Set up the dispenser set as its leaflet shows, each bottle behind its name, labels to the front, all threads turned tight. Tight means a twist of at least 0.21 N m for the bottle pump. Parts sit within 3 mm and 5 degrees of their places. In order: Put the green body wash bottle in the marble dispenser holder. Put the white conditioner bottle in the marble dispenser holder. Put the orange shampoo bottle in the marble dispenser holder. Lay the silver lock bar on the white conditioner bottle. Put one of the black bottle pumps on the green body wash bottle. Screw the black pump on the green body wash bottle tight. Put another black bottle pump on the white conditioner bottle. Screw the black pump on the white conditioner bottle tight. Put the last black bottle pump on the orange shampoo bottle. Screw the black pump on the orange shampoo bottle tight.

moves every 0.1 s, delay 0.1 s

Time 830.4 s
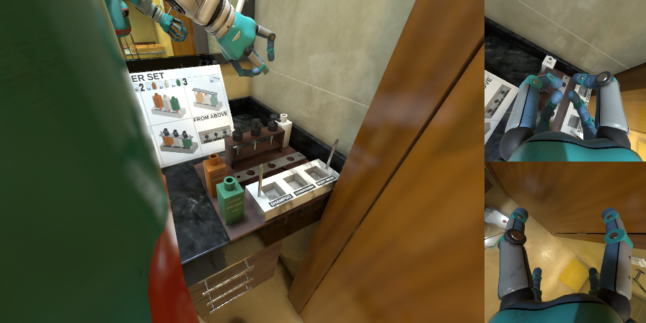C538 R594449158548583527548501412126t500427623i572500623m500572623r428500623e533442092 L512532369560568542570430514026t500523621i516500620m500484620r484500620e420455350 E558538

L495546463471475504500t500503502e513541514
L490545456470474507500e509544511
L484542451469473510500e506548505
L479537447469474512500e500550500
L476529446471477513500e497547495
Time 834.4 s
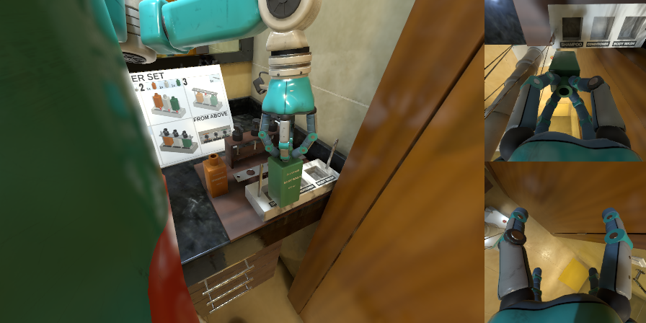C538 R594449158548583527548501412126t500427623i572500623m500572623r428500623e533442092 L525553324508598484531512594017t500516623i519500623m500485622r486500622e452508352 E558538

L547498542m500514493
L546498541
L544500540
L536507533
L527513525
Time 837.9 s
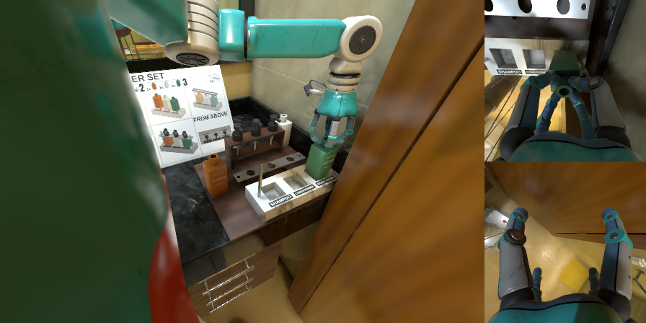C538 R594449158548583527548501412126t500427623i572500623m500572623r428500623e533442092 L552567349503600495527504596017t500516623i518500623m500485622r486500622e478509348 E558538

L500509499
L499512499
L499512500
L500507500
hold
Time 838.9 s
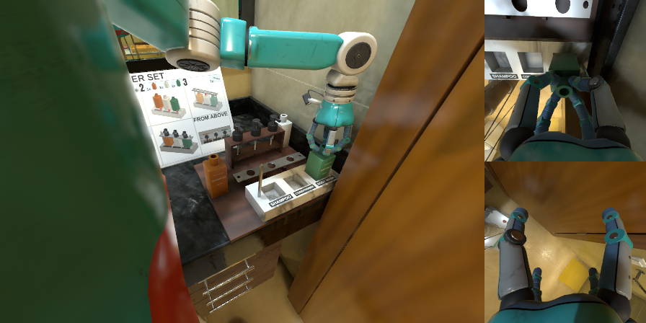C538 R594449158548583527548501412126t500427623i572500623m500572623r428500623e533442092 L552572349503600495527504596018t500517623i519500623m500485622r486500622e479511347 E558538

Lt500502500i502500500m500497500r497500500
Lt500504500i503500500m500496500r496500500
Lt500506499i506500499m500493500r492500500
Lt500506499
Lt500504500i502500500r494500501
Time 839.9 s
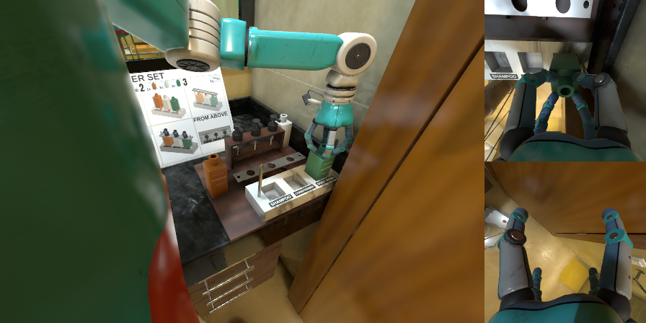C538 R594449158548583527548501412126t500427623i572500623m500572623r428500623e533442092 L552573349503600495527504596035t500524623i525500623m500476623r476500623e479511347 E558538

L499493500
L499486500t500502500i501500500m500498500r498500500
L499475501
L499466500
L499461500
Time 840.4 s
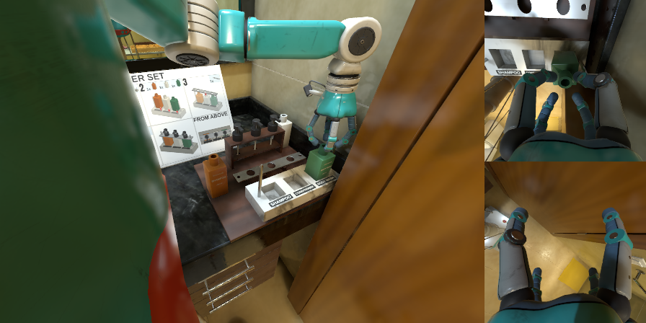C538 R594449158548583527548501412126t500427623i572500623m500572623r428500623e533442092 L552563349503600496527503596038t500526623i526500623m500474623r474500623e478507349 E558538

L499462500
L499470500
L499480499
L500490499
L500496500
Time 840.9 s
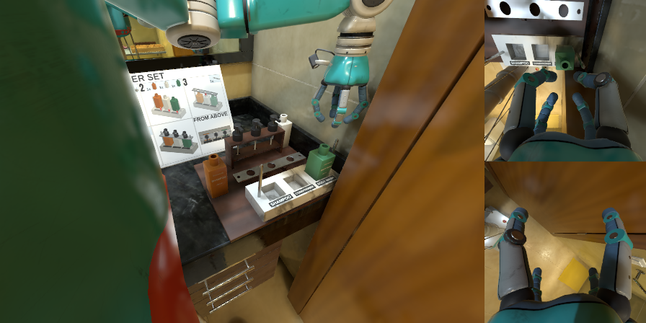C538 R594449158548583527548501412126t500427623i572500623m500572623r428500623e533442092 L552550349503600496527503596039t500526623i526500623m500474623r474500623e478502351 E558538

hold
hold
L499500501
L498502506499500500500
L497507517499501501500e498496502
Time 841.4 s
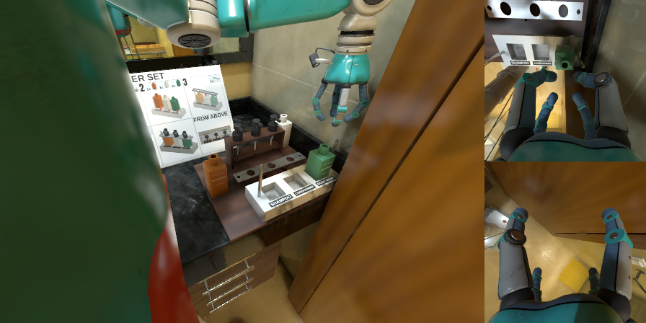C538 R594449158548583527548501412126t500427623i572500623m500572623r428500623e533442092 L552551351503600494527505596039t500526623i526500623m500474623r474500623e478502351 E558538

L495513529499501501500e497492504
L492516541499500499500e495489506
L487517552e493488506
L481514561501499497500e492487507
L477511564503498496500e491487507
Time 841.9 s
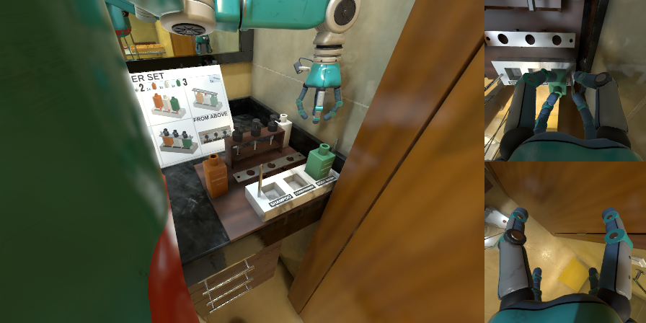C538 R594449158548583527548501412126t500427623i572500623m500572623r428500623e533442092 L546559373504600493527505596039t500526623i526500623m500474623r474500623e476496354 E558538

L474507562505497496500e492488506
L475502555506497497500e493489504
L479498544506498497500e495491504
L485498527504499498500
L493498512
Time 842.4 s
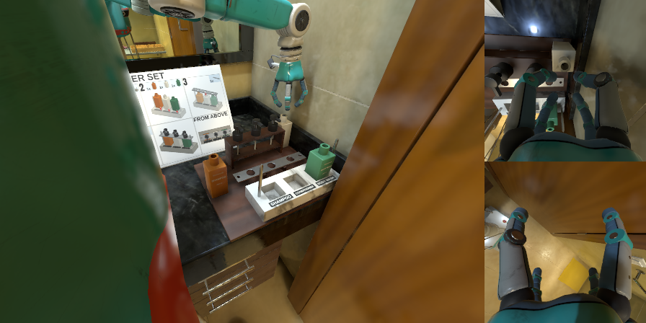C538 R594449158548583527548501412126t500427623i572500623m500572623r428500623e533442092 L535561400510599502523496597039t500526623i526500623m500474623r474500623e472491357 E558538

L498499502501500500500
hold
hold
hold
L500499500
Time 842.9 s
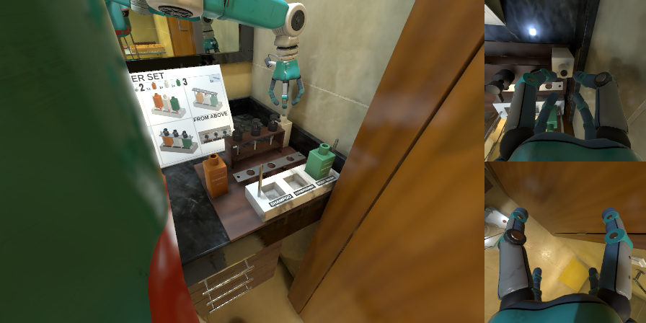C538 R594449158548583527548501412126t500427623i572500623m500572623r428500623e533442092 L534561400510599503523495597039t500526623i526500623m500474623r474500623e472491357 E558538

L500500500500498500500
L500504500500494500500
L500510500499489500500
L500518500498484499500
L500522500498482499500
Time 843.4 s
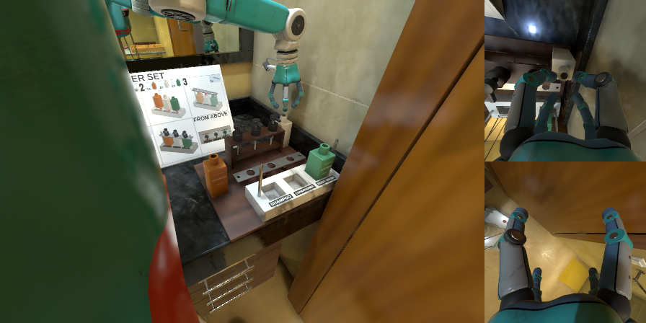C538 R594449158548583527548501412126t500427623i572500623m500572623r428500623e533442092 L534566401510599503508496600039t500526623i526500623m500474623r474500623e474494356 E558538

L500522500499486499500
L501517500499492500500t500494500i494500500m500506500r505500500
L501512500500496500500
L501506500t500494500i494500500m500506500r505500500
L500502500500500500500t500494500i494500500m500506500r505500500
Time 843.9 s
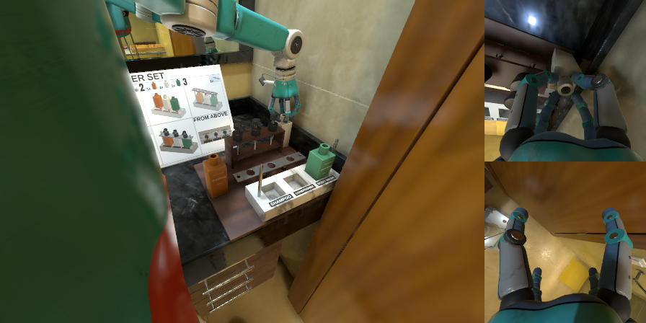C538 R594449158548583527548501412126t500427623i572500623m500572623r428500623e533442092 L535575401510599504493497600028t500520624i521500624m500479624r478500623e478498353 E558538

Lt500494500i494500500m500506500r505500500
Lt500494500i494500500m500506500r505500500
Lt500494500i494500500m500506500r506500500
Lt500499499i499500499m500501499r506500500
L499499500t500496498i495500498m500506498r503500499
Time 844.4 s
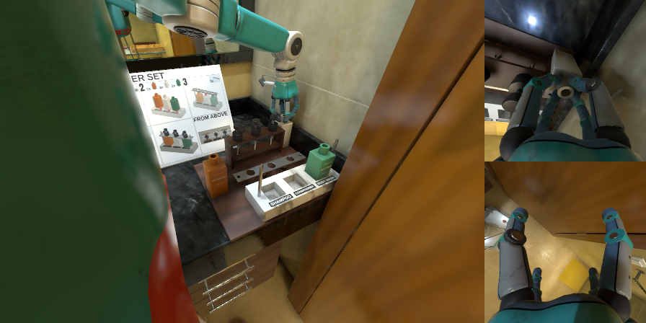C538 R594449158548583527548501412126t500427623i572500623m500572623r428500623e533442092 L535575401510599503494497600019t500516625i517500625m500483625r483500624e479498353 E558538

L499497500t500491495i488500494m500512494r509500495
L499490499t500489494i484500492m500516492r512500493
L498479499t500489495i485500493m500515493
L498464499
L498450499m500515492r512500494
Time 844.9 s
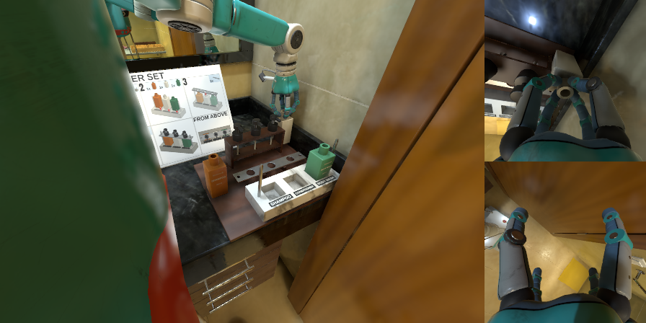C538 R594449158548583527548501412126t500427623i572500623m500572623r428500623e533442092 L534567400510599503494497600017t500515624i515500624m500484624r485500623e474494355 E558538

L499442499t500488494i484500491m500517491r513500493e485469511
L499441498500501500500i482500490m500519490r515500492
L499444494500504500500t500487493i481500490r516500492
L500453485500511501500
L500467470500522502500
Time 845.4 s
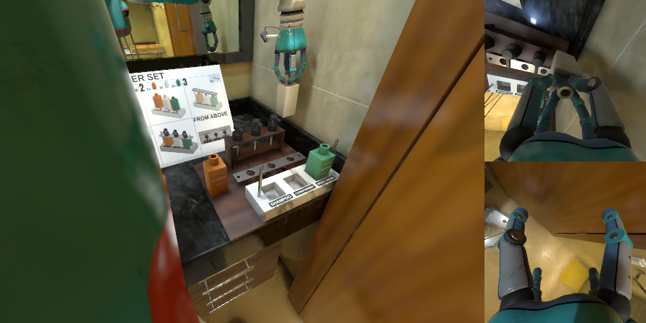C538 R594449158548583527548501412126t500427623i572500623m500572623r428500623e533442092 L534538398510599503501497600017t500514623i515500624m500484624r485500623e467480359 E558538

L501482456500532502500
L500493446500540502500
L500498441500544502500
L501499440499545501500e494496501
L501501441499545501500e497500500
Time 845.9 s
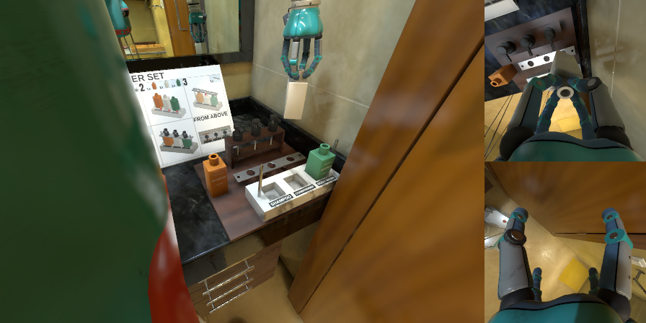C538 R594449158548583527548501412126t500427623i572500623m500572623r428500623e533442092 L535534370507600497567498574017t500514623i515500624m500484624r485500623e460477360 E558538

L501505444499542500500e501503500
Re499500500 L501514450499537500500e504509499
L500529461499529500500
L501540471499522499500
L500549479499517499500
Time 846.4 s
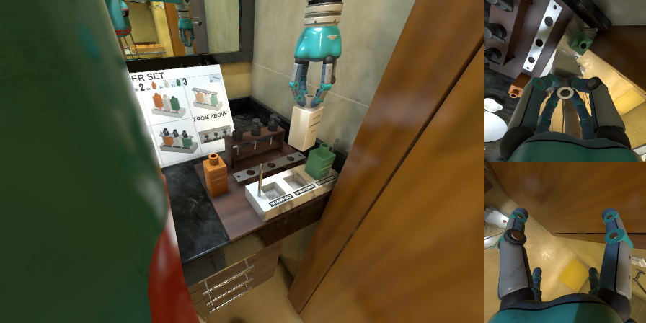C538 R594449158548583527548501412126t500427623i572500623m500572623r428500623e533442092 L535545346504600492598498520017t500514623i515500624m500484624r485500623e462484360 E558538

L500545484499512499500
L500533489499508500500
L500519493500505500500
L500508497
hold
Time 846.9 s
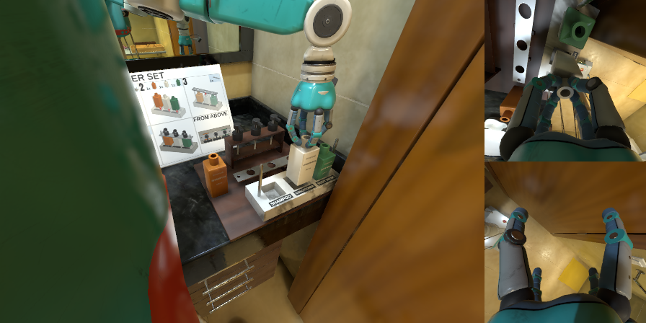C538 R594449158548583527548501412126t500427623i572500623m500572623r428500623e533442092 L536561340503599490600498506017t500514623i515500624m500484624r485500623e464492358 E558538

hold
L499499501
L499500501501499500500
L498503501502499500500
L498506500502499501500
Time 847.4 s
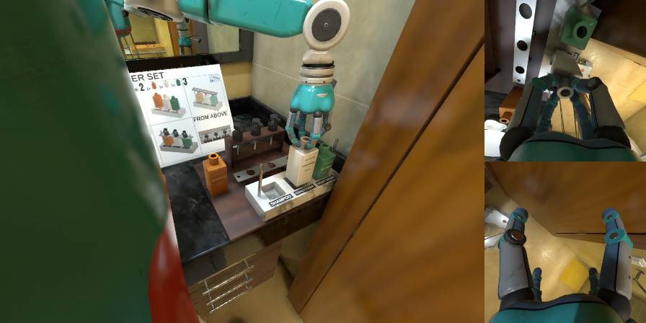C538 R594449158548583527548501412126t500427623i572500623m500572623r428500623e533442092 L535562341503600492600498507017t500514623i515500624m500484624r485500623e464492358 E558538

L499507500
L500507500501500500500
L500506500
L499503500
hold
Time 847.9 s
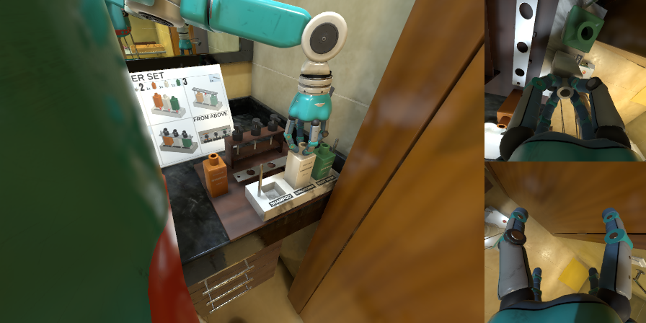C538 R594449158548583527548501412126t500427623i572500623m500572623r428500623e533442092 L535566341502600493600498507017t500514623i515500624m500484624r485500623e465494357 E558538

Lm501519490r516500491
L500499499m501519490
Lm501519490
L500500500m501519490
L500504500m501519490
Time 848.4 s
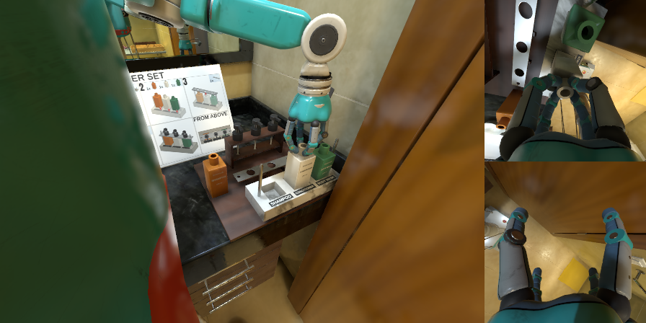C538 R594449158548583527548501412126t500427623i572500623m500572623r428500623e533442092 L535566341502600493600498507016t500514623i515500624m500484624r485500623e465494357 E558538

L499509500m501519490
L499512500m501519490
L500511500m502519490
L500506500m502519490
L500501499m502519490
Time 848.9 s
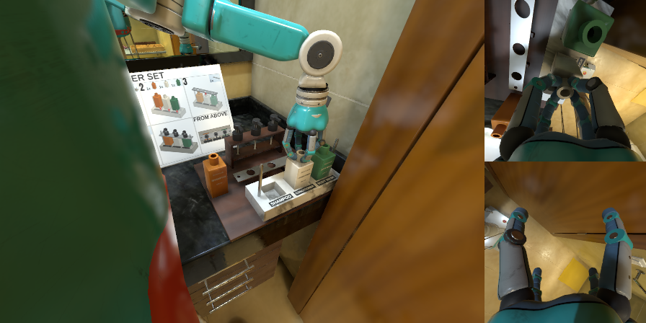C538 R594449158548583527548501412126t500427623i572500623m500572623r428500623e533442092 L535572341502600493600498507016t500514623i515500624m500484624r485500623e465497356 E558538

Lm502519490
Lm502519490
L499499500t500490495i486500493m501515493r512500494
Lt500497499i495500498m500505498r504500498
Lt500501500i501500500m500499500r499500500
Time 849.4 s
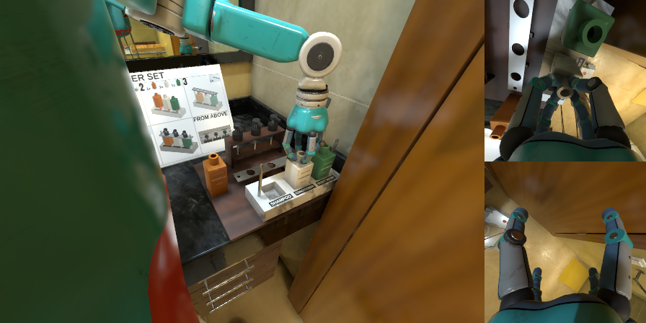C538 R594449158548583527548501412126t500427623i572500623m500572623r428500623e533442092 L535572341502600493600498507017t500515624i516500624m500484624r484500623e465497356 E558538

Lt500502500i502500500m500498500r498500500
Lt500503500i503500500m500497500r497500500
Lt500504500i504500500m500496500r496500500
Lt500508499i508500499m500493499r492500500
L500499500i506500499r494500500
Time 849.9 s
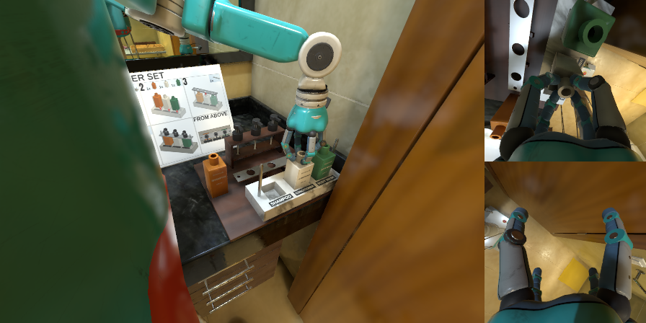C538 R594449158548583527548501412126t500427623i572500623m500572623r428500623e533442092 L535572341502600493600498507028t500521624i521500624m500479624r479500623e465497356 E558538

hold
Lt500501500m500498500
hold
hold
L499493500
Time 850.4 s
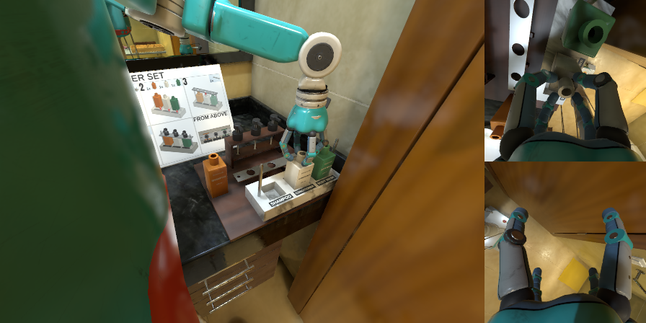C538 R594449158548583527548501412126t500427623i572500623m500572623r428500623e533442092 L535572341502600493600498507036t500525623i525500623m500475623r475500623e465497356 E558538

L497486500500499500500t500501500i501500500m500499500r499500500
L489478501500493500500
L479474501500487501500
L465475500501479502500
L454478499501471502500
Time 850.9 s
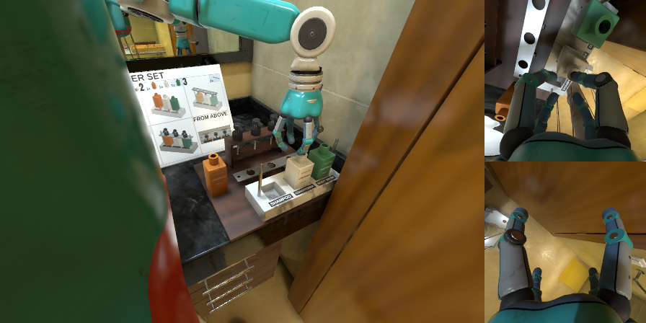C538 R594449158548583527548501412126t500427623i572500623m500572623r428500623e533442092 L526561341502600495597499526037t500525623i525500623m500475623r475500623e456490359 E558538

L447484499501467502500
L445490500500465502500
L444499500500464502500
L445507499501465502500
L448512499501467502500
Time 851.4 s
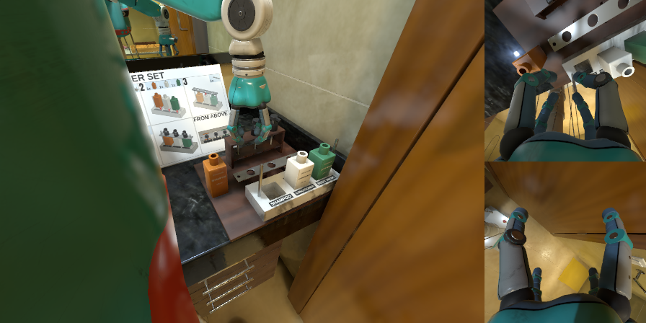C538 R594449158548583527548501412126t500427623i572500623m500572623r428500623e533442092 L497559341501600498562501578037t500525623i525500623m500474623r474500623e431477357 E558538

L453515500501469501500
L464513500501477500500
L477508500501485500500
L489503500500492501500
hold
